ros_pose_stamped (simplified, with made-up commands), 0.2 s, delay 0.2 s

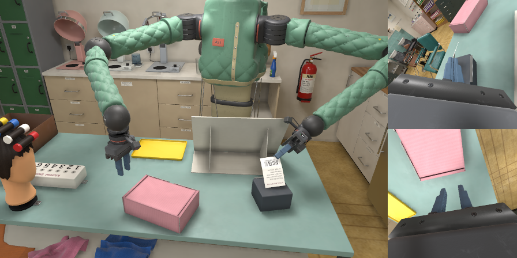R 923 -206 1044, 0 -1 -100, 99 -13 0, 28. L 677 326 1053, 73 -58 -36, -60 -29 -74, 0. Base. Camera 1652 297 1638, -85 -27 -45, -30 95 0
right_pose: {position: {x: 0.9226, y: -0.2065, z: 1.0441}, orientation: {x: 0.753, y: 0.658, z: -0.003, w: 0.003}}
right_gripper: {position: 0.0284}
left_pose: {position: {x: 0.6767, y: 0.3265, z: 1.0532}, orientation: {x: -0.576, y: 0.590, z: -0.561, w: 0.068}}
left_gripper: {position: 0.0000}
base: {forward: 0.0000, left: 0.0000, turn_left: 0.000}

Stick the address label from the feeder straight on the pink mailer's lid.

right_pose: {position: {x: 0.9226, y: -0.2064, z: 1.0441}, orientation: {x: 0.753, y: 0.658, z: -0.003, w: 0.003}}
left_pose: {position: {x: 0.6834, y: 0.3247, z: 1.0614}, orientation: {x: -0.547, y: 0.608, z: -0.573, w: 0.040}}
